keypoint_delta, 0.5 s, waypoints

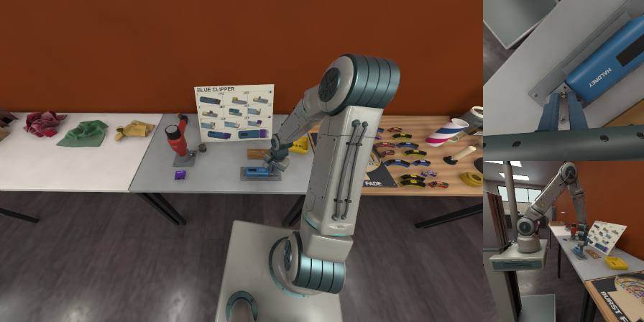R 161 691 442, 0 100 1, -78 0 62, 12. Base. Camera 730, 0 81 59, 100 0 0

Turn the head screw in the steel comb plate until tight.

R501500497483499499518499499 B500500500
